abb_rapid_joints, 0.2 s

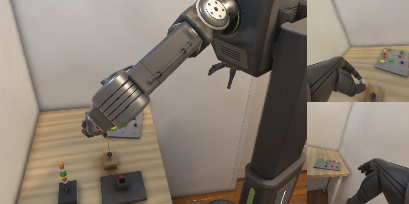R joints -46 14 4 131 61 -38 -32, 279 -142 206, 19 47 -86, 91 25 34, 81, tips 13 -10 103, 18 89 104, 3 90 105, -11 90 102, -24 88 86. L joints -49 72 2 105 55 -6 41, 336 400 160, 8 -40 -91, -98 -19 0, 3, tips 13 -27 105, 13 -49 106, 5 -37 57, -8 -35 50, -18 -34 46. Torso joints 903. Base. Camera -451 785 882, 65 -51 -57, -62 -78 -1
T_ROB_R: MoveAbsJ [-46.0,13.7,3.9,130.8,60.6,-37.5,-31.9], vmax, fine, tool0;
T_ROB_R: g_MoveTo 80.6;
T_ROB_R: Set_thumb [12.6,-10.4,103.3];
T_ROB_R: Set_index [17.7,89.0,104.3];
T_ROB_R: Set_middle [3.3,89.6,105.3];
T_ROB_R: Set_ring [-10.5,89.9,102.2];
T_ROB_R: Set_little [-23.6,87.9,85.7];
T_ROB_L: MoveAbsJ [-49.3,71.6,2.4,104.9,55.3,-6.0,40.6], vmax, fine, tool0;
T_ROB_L: g_MoveTo 3.3;
T_ROB_L: Set_thumb [13.2,-27.2,104.7];
T_ROB_L: Set_index [13.1,-49.5,105.8];
T_ROB_L: Set_middle [5.5,-36.6,56.7];
T_ROB_L: Set_ring [-8.0,-35.2,50.2];
T_ROB_L: Set_little [-18.1,-33.8,45.8];
Set_torso [903.2];
Set_base [0.0,0.0,0.0];

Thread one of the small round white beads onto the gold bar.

T_ROB_R: MoveAbsJ [-46.0,13.7,3.9,130.8,60.6,-37.6,-31.9], vmax, fine, tool0;
T_ROB_R: Set_thumb [12.5,-10.3,103.3];
T_ROB_L: MoveAbsJ [-47.9,69.0,2.9,106.2,53.5,-9.0,40.3], vmax, fine, tool0;
T_ROB_L: g_MoveTo 0.0;
T_ROB_L: Set_thumb [14.0,-33.9,103.1];
T_ROB_L: Set_index [14.0,-43.7,104.0];
T_ROB_L: Set_middle [5.5,-36.6,56.8];
T_ROB_L: Set_ring [-8.0,-35.3,50.1];
T_ROB_L: Set_little [-18.0,-33.8,46.3];
Set_base [-0.2,0.0,0.0];
